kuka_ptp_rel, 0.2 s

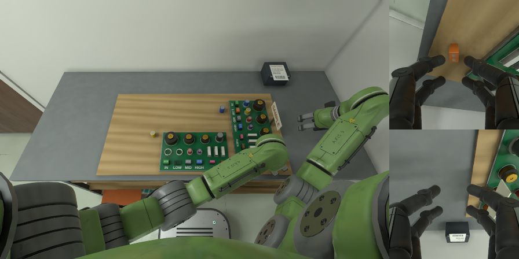R joints 41 -9 55 76 143 135 4, 469 -460 134, 34 0 -94, -1 100 0, 37, tips 18 -27 146, 18 26 146, -18 26 147, -18 -26 147. L joints -63 2 49 50 28 -90 -66, 343 -319 48, 18 -40 -90, 91 42 0, 26, tips 18 21 146, 18 -21 147, -18 -21 146, -18 20 146. Torso joints 710. Base. Head 0 60. Camera 99 -3 739, 50 0 -87, 0 -100 0

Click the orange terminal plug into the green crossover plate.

L: PTP_REL {A1 -0.24, A2 0.14, A3 -0.56, A4 -0.33, A5 -1.05, A6 0.86, A7 1.07}
L: GRIP(18.6)
L: SET_thumb({thumb_x 0.0, thumb_y -1.8, thumb_z 0.0})
L: SET_index({index_x 0.0, index_y 2.2, index_z 0.0})
L: SET_middle({middle_x 0.0, middle_y 1.8, middle_z 0.0})
L: SET_ring({ring_x 0.0, ring_y -2.2, ring_z 0.0})
